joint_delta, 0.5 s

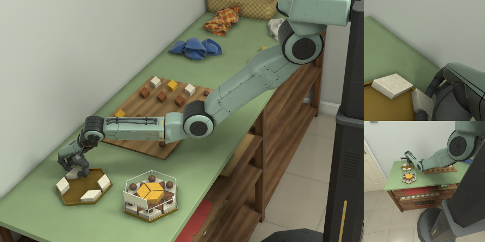R joints -24 44 50 -20 -63 33, 801 275 792, 0 0 -100, 100 -9 0, 16, tips 23 32 129, 23 79 130, 8 54 76, -13 51 67. Torso joints 582. Base. Camera -228 1336 1996, 39 -72 -58, -90 -42 -8

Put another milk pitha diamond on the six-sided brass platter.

R500500500500500501501t500499500i500501500m500499501r500500501 B500500500
